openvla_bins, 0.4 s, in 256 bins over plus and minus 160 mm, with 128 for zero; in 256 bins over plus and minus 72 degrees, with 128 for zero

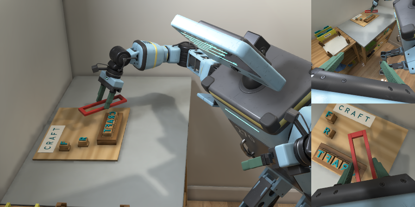R -217 -4 1936, -36 90 26, -57 -43 70, 55. L 263 142 1121, -50 29 82, 84 -4 53, 110. Base. Camera 993, -4 -88 -47

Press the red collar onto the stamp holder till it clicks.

141 141 102 129 90 110 93 128 128 128 128 128 128 255 128 128 128
